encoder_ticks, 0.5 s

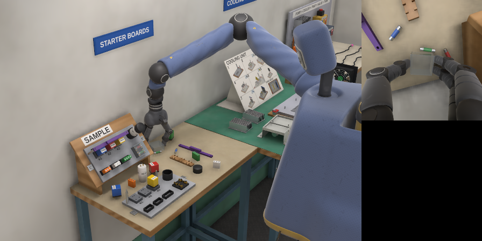R joints 113 21 -120 97 -66 18 99, 801 -64 28, 1 1 -100, 43 90 2, 51, tips 0 -37 177, 15 37 178, -15 36 178. Torso joints 580. Camera -343 1392 1069, 51 -74 -45, -83 -56 -1
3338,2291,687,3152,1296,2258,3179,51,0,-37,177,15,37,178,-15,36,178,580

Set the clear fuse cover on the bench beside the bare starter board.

3353,2290,684,3154,1297,2271,3178,34,0,-14,170,15,18,174,-15,18,174,580
